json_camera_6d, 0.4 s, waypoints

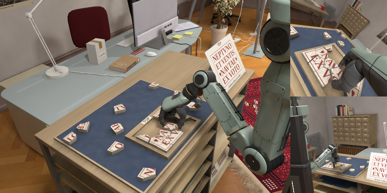R 117 124 1123, 5 84 54, -96 -10 24, 29, tips 18 23 148, 20 89 150, 8 54 76, -14 51 67. Base. Camera 777, -5 -84 -55
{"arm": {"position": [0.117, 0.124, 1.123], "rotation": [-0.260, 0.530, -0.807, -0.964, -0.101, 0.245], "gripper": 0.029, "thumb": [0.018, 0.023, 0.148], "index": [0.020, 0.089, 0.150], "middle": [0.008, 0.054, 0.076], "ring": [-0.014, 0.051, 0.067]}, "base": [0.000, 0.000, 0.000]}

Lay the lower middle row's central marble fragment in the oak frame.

{"arm": {"position": [0.117, 0.127, 1.124], "rotation": [-0.267, 0.536, -0.801, -0.962, -0.103, 0.252], "gripper": 0.014, "thumb": [0.019, 0.041, 0.145], "index": [0.022, 0.071, 0.147], "middle": [0.008, 0.054, 0.076], "ring": [-0.014, 0.051, 0.067]}, "base": [0.001, 0.000, 0.000]}
